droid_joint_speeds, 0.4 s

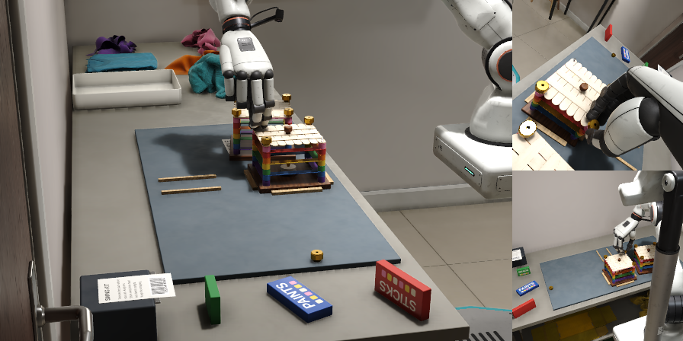R joints 20 36 78 1 102 -155, 619 -90 139, -1 -1 -100, -8 100 -1, 14, tips 21 48 176, 34 82 178, 9 84 178, -14 57 93, -30 55 84. Torso joints 482. Base. Camera 981 1706 711, -18 -92 -36, -98 20 0

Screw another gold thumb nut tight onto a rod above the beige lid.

[0.08, -0.61, 0.93, 1.02, -1.50, 1.56, 1.00, 0.002, 0.019, -0.006, -0.004, -0.013, -0.003, 0.000, -0.013, -0.006, 0.000, 0.000, -0.013, 0.002, 0.003, -0.012, 0.000, 0.000, 0.000, 0.000]
